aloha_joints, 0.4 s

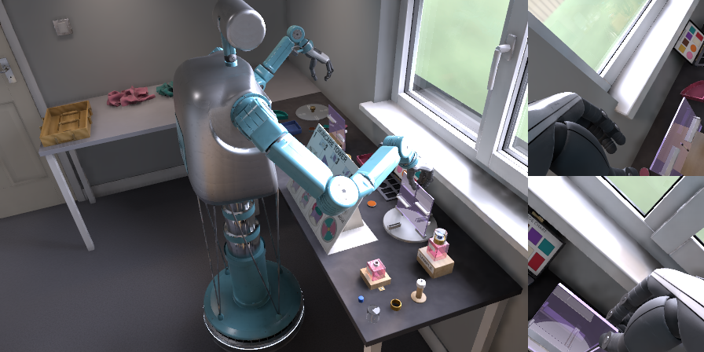R joints 40 43 -38 93 34 -67 34, 564 -304 926, 0 2 -100, 100 -4 0, 0, tips 15 38 124, 21 52 125, 4 53 125. L joints 39 36 7 95 50 -98 -21, 520 391 1060, 0 0 -100, -91 42 0, 29, tips 15 -25 124, 21 -69 125, 4 -69 125. Torso joints 370. Base. Camera -206 -1267 1844, 20 79 -58, 95 -30 -8
[0.682, 0.621, 0.118, 1.658, 0.881, -1.716, -0.364, 0.31, 0.015, -0.025, 0.124, 0.021, -0.069, 0.125, 0.004, -0.069, 0.125, 0.707, 0.747, -0.655, 1.616, 0.601, -1.164, 0.600, 0.00, 0.015, 0.038, 0.124, 0.021, 0.052, 0.125, 0.004, 0.053, 0.125, 0.370, 0.000, 0.000, 0.000]

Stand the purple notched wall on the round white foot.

[0.685, 0.620, 0.116, 1.655, 0.880, -1.715, -0.365, 0.31, 0.015, -0.025, 0.124, 0.021, -0.070, 0.125, 0.004, -0.069, 0.125, 0.684, 0.738, -0.669, 1.630, 0.543, -1.154, 0.626, 0.00, 0.017, 0.048, 0.120, 0.021, 0.045, 0.123, 0.004, 0.050, 0.123, 0.370, 0.000, 0.000, 0.000]
